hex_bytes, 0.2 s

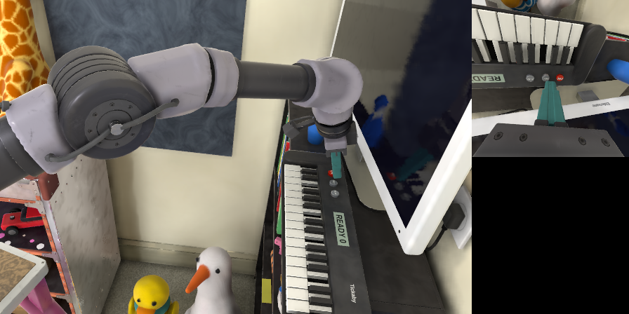R 261 553 669, 30 94 18, 5 -20 98, 0. Camera 620, 5 62 78, 100 -8 0

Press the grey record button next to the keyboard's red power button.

8257C6876800800801FFF
